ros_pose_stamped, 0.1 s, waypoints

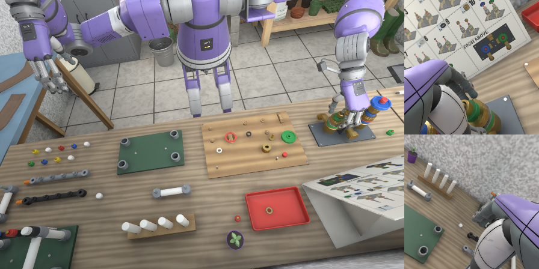R 295 -437 317, 0 1 -100, 100 0 0, 96, tips 15 -12 123, 21 106 124, 4 106 125, -13 107 122. L 456 384 92, -1 0 -100, -98 -17 1, 47, tips 15 -16 124, 24 -78 126, 6 -78 125, -10 -40 66. Base. Camera 792 -78 663, -53 -1 -85, 14 99 -9
right_pose: {position: {x: 0.2948, y: -0.4372, z: 0.3167}, orientation: {x: -0.707, y: -0.707, z: -0.001, w: 0.002}}
right_gripper: {position: 0.0960}
right_thumb: {thumb_x: 0.0149, thumb_y: -0.0120, thumb_z: 0.1231}
right_index: {index_x: 0.0211, index_y: 0.1056, index_z: 0.1242}
right_middle: {middle_x: 0.0039, middle_y: 0.1063, middle_z: 0.1253}
right_ring: {ring_x: -0.0126, ring_y: 0.1067, ring_z: 0.1216}
left_pose: {position: {x: 0.4555, y: 0.3845, z: 0.0922}, orientation: {x: 0.766, y: -0.643, z: -0.005, w: 0.001}}
left_gripper: {position: 0.0465}
left_thumb: {thumb_x: 0.0145, thumb_y: -0.0162, thumb_z: 0.1243}
left_index: {index_x: 0.0243, index_y: -0.0777, index_z: 0.1255}
left_middle: {middle_x: 0.0059, middle_y: -0.0777, middle_z: 0.1249}
left_ring: {ring_x: -0.0098, ring_y: -0.0402, ring_z: 0.0657}
base: {forward: 0.0000, left: 0.0000, turn_left: 0.000}

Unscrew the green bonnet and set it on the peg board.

right_pose: {position: {x: 0.2946, y: -0.4367, z: 0.3169}, orientation: {x: -0.707, y: -0.707, z: 0.000, w: 0.000}}
left_pose: {position: {x: 0.4558, y: 0.3868, z: 0.0917}, orientation: {x: 0.573, y: -0.819, z: -0.002, w: 0.002}}
left_gripper: {position: 0.0468}
left_thumb: {thumb_x: 0.0144, thumb_y: -0.0168, thumb_z: 0.1243}
left_index: {index_x: 0.0242, index_y: -0.0773, index_z: 0.1256}
left_middle: {middle_x: 0.0060, middle_y: -0.0778, middle_z: 0.1249}
left_ring: {ring_x: -0.0099, ring_y: -0.0402, ring_z: 0.0654}
base: {forward: 0.0000, left: -0.0002, turn_left: 0.000}
